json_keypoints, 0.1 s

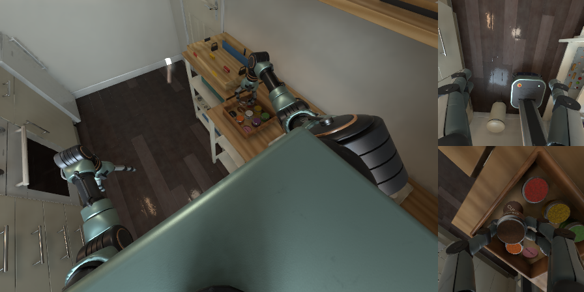R 542 -525 959, 9 8 -99, -72 -69 -12, 45, tips 0 -31 145, 12 31 146, -12 31 146. L 543 236 897, 0 0 -100, 0 -100 0, 126, tips 0 75 145, 12 -74 147, -12 -74 147. Base. Camera 107 -40 1574, 39 -28 -88, -58 -82 0
{"right": {"points": [531.1, -534.9, 1077.9, 565.3, -502.5, 962.8, 518.7, -547.1, 954.8], "thumb": [0.0, -31.4, 145.3], "index": [11.5, 30.6, 146.3], "middle": [-11.5, 30.7, 146.4]}, "left": {"points": [543.6, 236.0, 1016.6, 543.4, 163.3, 896.4, 543.4, 309.4, 896.8], "thumb": [0.0, 75.1, 145.4], "index": [11.5, -74.1, 146.5], "middle": [-11.5, -74.1, 146.5]}, "base": [0.0, 0.0, 0.000]}

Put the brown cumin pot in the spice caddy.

{"right": {"points": [534.5, -536.2, 1070.3, 563.4, -509.0, 954.3, 527.5, -543.3, 948.1], "thumb": [0.0, -21.8, 143.2], "index": [11.5, 22.4, 144.5], "middle": [-11.5, 22.6, 144.6]}, "left": {"points": [543.8, 236.1, 1016.3, 543.7, 163.4, 896.2, 543.7, 309.5, 896.5]}, "base": [-0.2, -0.2, 0.000]}
